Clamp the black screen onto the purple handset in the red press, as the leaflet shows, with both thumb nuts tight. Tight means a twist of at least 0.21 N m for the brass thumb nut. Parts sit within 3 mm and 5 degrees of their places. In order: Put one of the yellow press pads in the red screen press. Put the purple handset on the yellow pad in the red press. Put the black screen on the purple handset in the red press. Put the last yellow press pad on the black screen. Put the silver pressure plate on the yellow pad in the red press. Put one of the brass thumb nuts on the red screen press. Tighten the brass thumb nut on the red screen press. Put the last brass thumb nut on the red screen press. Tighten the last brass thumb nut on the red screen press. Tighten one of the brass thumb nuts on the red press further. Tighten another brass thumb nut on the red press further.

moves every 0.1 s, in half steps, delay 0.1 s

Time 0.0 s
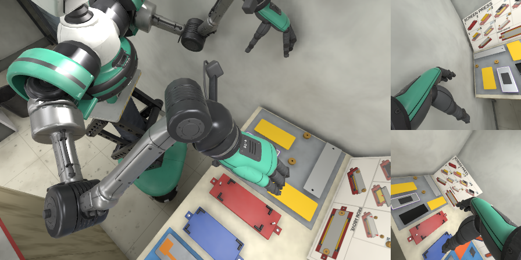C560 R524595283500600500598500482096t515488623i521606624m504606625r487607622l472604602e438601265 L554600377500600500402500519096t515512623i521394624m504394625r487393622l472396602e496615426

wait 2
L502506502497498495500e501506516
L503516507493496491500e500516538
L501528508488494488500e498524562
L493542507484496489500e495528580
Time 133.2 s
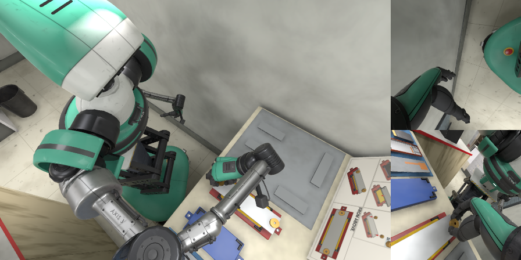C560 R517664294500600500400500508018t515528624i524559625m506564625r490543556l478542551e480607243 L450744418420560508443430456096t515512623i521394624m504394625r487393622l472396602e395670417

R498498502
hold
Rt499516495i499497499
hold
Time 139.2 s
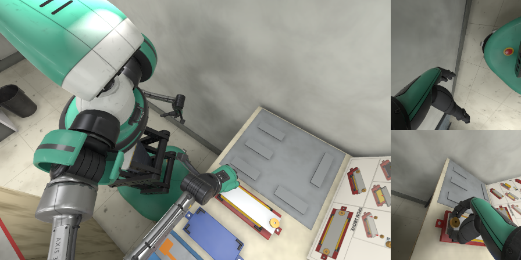C560 R517666295500600499572501570036t515522624i524573626m506573625r490539565l478539560e442603219 L450744418420560508443430456096t515512623i521394624m504394625r487393622l472396602e395670417

R502498498502408500500
R500498498502402500500
R500498500502396500500
R502500500502392500500
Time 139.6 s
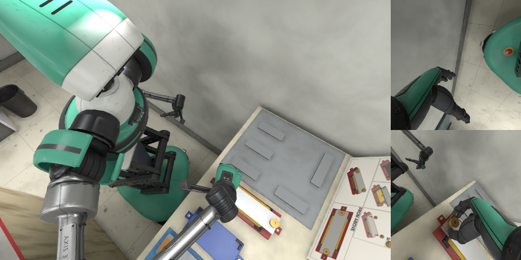C560 R517665294501600500514500599036t515522624i524573626m506573625r490540566l479539560e452604222 L450744418420560508443430456096t515512623i521394624m504394625r487393622l472396602e395670417

R502500500500390502500e589496547
R502500500500390502500
R500498500500390502500e583492561
R500500500498390502500
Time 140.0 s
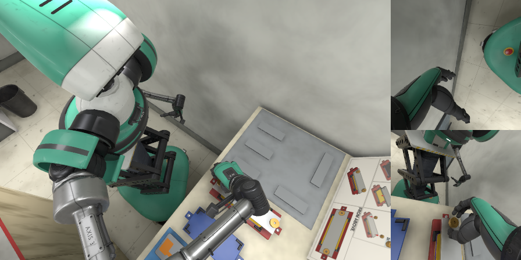C560 R517665294500600501441499580036t515522624i524573626m506573625r490540566l479539560e469604232 L450744418420560508443430456096t515512623i521394624m504394625r487393622l472396602e395670417

R500500500498392500500e568494564
R500500500498392500500
R500500500498418502500
R500500500498458502500
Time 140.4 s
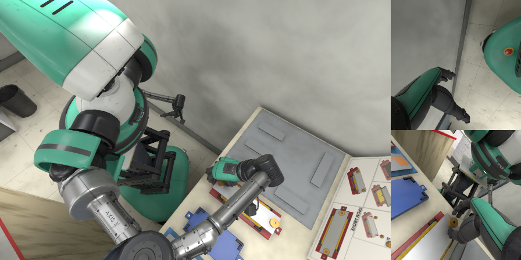C560 R517666295500600501402500518036t515522624i524573626m506573625r490540566l479539560e480603243 L450744418420560508443430456096t515512623i521394624m504394625r487393622l472396602e395670417

hold
hold
hold
hold
